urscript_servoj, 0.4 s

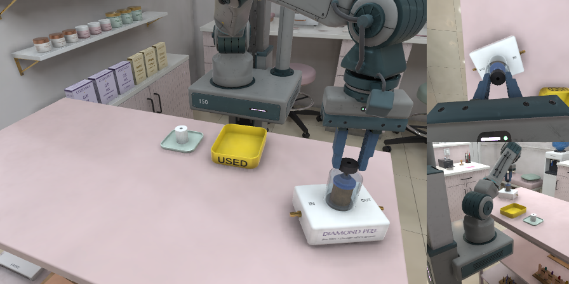R joints -18 55 46 58 -37 80 -135, 581 403 145, 0 0 -100, 19 -98 0, 29. Torso joints 515. Base. Camera 1031 366 445, -76 -36 -54, -40 92 -4
servoj([-0.3080, 0.9641, 0.8036, 1.0046, -0.6461, 1.3898, -2.3616])
rq_move(188)
set_torso([0.515])
set_base([0.000, 0.000, 0.0000])

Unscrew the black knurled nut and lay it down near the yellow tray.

servoj([-0.2775, 0.9834, 0.8840, 1.0135, -0.7037, 1.4103, -2.6476])
rq_move(255)
set_base([0.000, 0.000, 0.0003])
